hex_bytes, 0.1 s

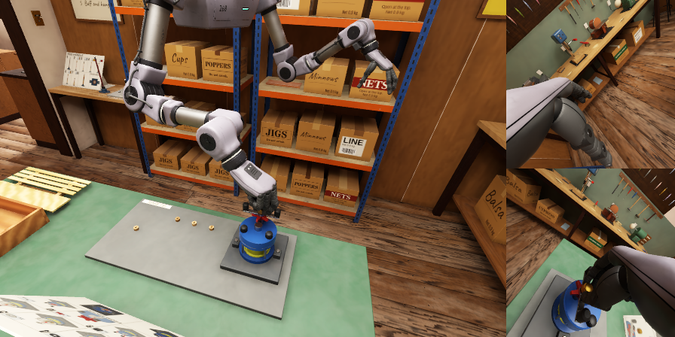R 39 446 499, 8 100 -4, 91 -9 -41, 14, tips 15 32 125, 22 61 125, 5 59 125, -11 40 65, -27 37 59. L 495 259 1015, 0 100 0, -83 0 55, 96, tips 15 12 123, 26 -105 124, 5 -106 125, -16 -106 122, -40 -102 103. Base. Camera 612, 2 55 84, 100 -4 0

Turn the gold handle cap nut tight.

8028047F78037EB91DFEC8008008008008008008008008008008017F28008007F0800800800800800800000800800800800800800800800800800800800800800800800800800
